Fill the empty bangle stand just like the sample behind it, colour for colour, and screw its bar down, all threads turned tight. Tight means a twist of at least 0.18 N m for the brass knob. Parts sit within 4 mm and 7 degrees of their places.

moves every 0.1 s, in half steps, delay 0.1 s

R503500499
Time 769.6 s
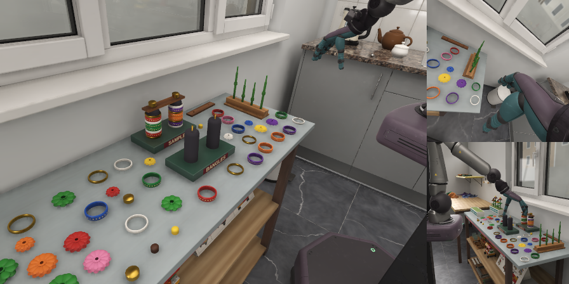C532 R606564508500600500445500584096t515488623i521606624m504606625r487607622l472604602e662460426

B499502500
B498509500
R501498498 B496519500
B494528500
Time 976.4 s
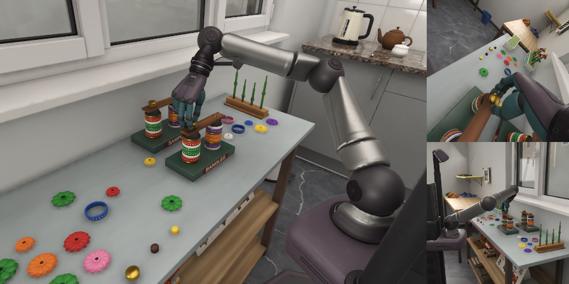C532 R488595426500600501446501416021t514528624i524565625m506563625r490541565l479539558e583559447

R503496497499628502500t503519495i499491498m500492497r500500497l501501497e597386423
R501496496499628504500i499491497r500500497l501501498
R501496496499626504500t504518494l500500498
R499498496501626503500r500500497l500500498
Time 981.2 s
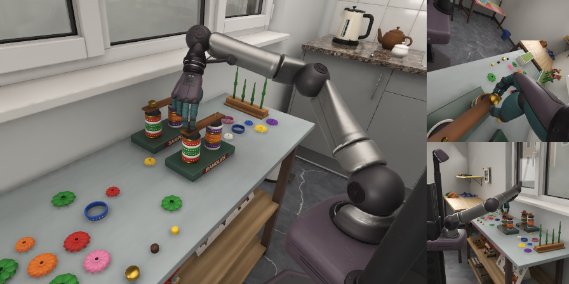C532 R487594426499600500490500401028t515526624i524569625m506570625r490540565l478539559e574563446

R503498499501500498500t499496501m500496501r500500501l500500501
R503498499500518500500t499500500i500499500m501500500
R503500499500548500500t500508498i500497499m500496499r500500499l500500499
R504498501500582500500t501516496i499494498m500493497r500500497l500500497e589472511
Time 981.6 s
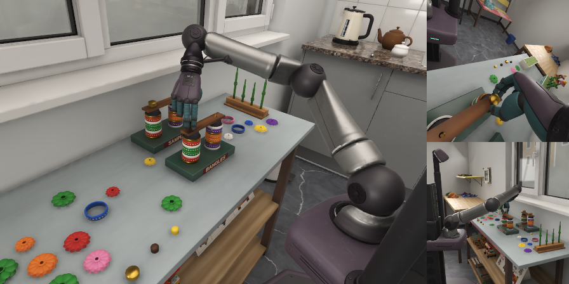C532 R487594426500600500491500400024t515526624i524567626m507565625r490540566l479539560e571563446

R504498499500610500500t502519494i499492497m499491496l501500497
R503496499499622502500t503517495i499492498r500500497
R503496497499626502500t503517495i499491498r499500497l501501498e618410457
R501496496499626504500m500492497l500500498
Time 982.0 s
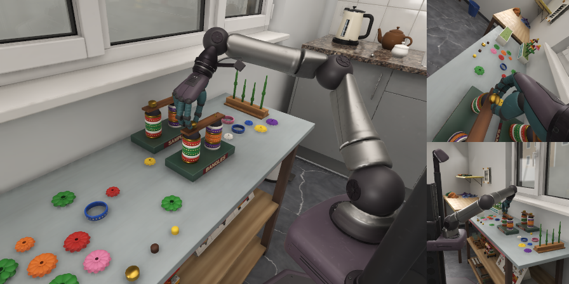C532 R488595426501600501434501425020t514529624i524566625m506563625r491540563l479539557e588556446

R501496496499626504500t504517495r500500497l500500498
R501498496501626503500l500500498
R501498496501626503500r500501497l500501498
R499500496501626503500
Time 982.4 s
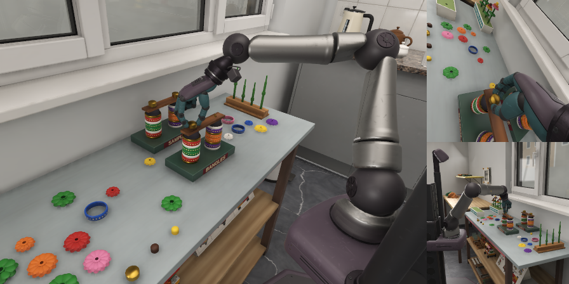C532 R488595426501600500400501490019t513529624i524564625m506563625r490540560l479540554e602535429

R499500497501624503500r500501498l500501498e448400301
R499498497501622503500
R499496497501620503500t506518495i498493498m500494498r500501498l500501498
R499494497501620503500e439494456
